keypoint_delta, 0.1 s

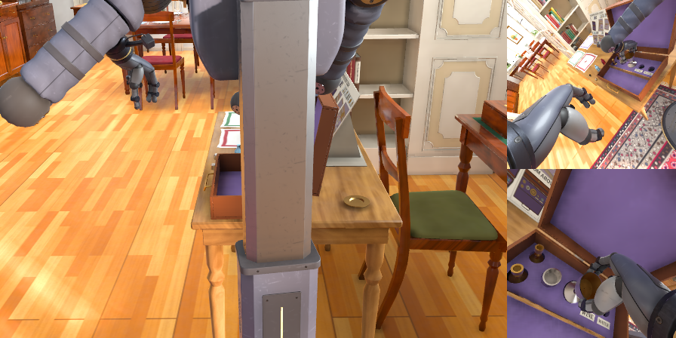R 65 627 1559, 0 100 0, 100 0 1, 52, tips 15 10 124, 24 76 125, 6 78 125, -10 43 56, -22 42 51. L -290 365 1341, 0 100 0, -38 0 -92, 52, tips 15 -13 125, 23 -81 126, 6 -80 125, -10 -40 66, -22 -39 59. Base. Camera 742, -1 39 92, 100 2 0

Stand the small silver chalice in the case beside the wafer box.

R500505500516500501485500501t500519498i499491499m500491498r500499500l500500500 L500500500t500500500m500500500r500500500l500500500 B500500500
